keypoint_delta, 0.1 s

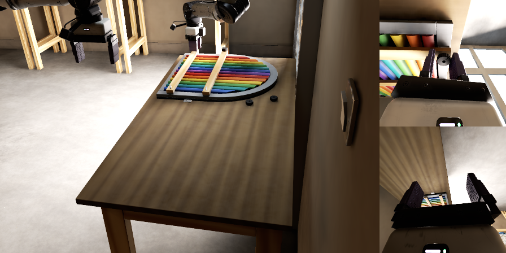R -280 371 1041, 0 100 0, -97 0 24, 94. L -8 610 1780, 0 100 0, 39 0 92, 33. Base. Camera 669, -3 50 86, 100 6 0

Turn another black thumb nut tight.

R500500500 L500500501500500507498499493 B500500500
